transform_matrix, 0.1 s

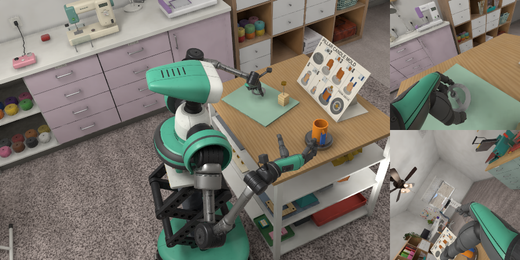R 351 -363 455, 53 85 8, 85 -53 -4, 96, tips 15 -12 123, 21 106 124, 4 106 125, -13 107 122, -28 104 102. L 521 438 58, 34 3 -94, 6 -100 -1, 49, tips 15 -7 124, 15 -97 126, 6 -45 63, -10 -43 56, -22 -42 51. Base. Camera -90 -1180 1369, 9 74 -67, 96 -24 -14
right matrix: -0.008 0.850 0.527 0.351 -0.093 -0.525 0.846 -0.363 0.996 -0.043 0.083 0.455; gripper: 0.096; thumb: 0.015 -0.012 0.123; index: 0.021 0.106 0.124; middle: 0.004 0.106 0.125; ring: -0.013 0.107 0.122; little: -0.028 0.104 0.102
left matrix: 0.938 0.056 0.342 0.521 0.050 -0.998 0.025 0.438 0.343 -0.006 -0.939 0.058; gripper: 0.049; thumb: 0.015 -0.007 0.124; index: 0.015 -0.097 0.126; middle: 0.006 -0.045 0.063; ring: -0.010 -0.043 0.056; little: -0.022 -0.042 0.051
base: 0.000 0.000 0.000

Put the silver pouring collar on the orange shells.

left matrix: 0.939 0.016 0.342 0.525 0.013 -1.000 0.012 0.426 0.342 -0.006 -0.940 0.073; gripper: 0.034; thumb: 0.016 -0.024 0.124; index: 0.015 -0.082 0.128; ring: -0.011 -0.042 0.056; little: -0.021 -0.041 0.051
